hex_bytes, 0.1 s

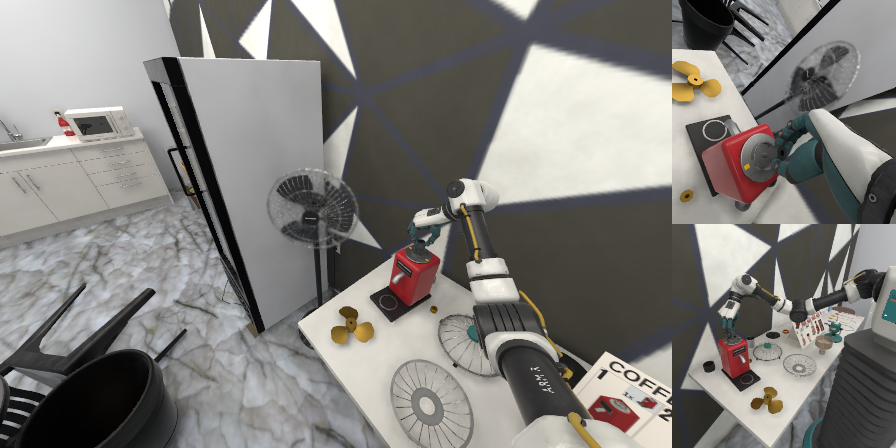R 278 461 573, 8 99 15, -90 0 44, 18, tips 16 28 124, 24 60 125, 6 61 126, -10 43 56, -22 42 50. Base. Camera 725, 0 57 82, 100 0 0

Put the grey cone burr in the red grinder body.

80B801845800800800F77800800800800800800800800800800800800800800800800800800
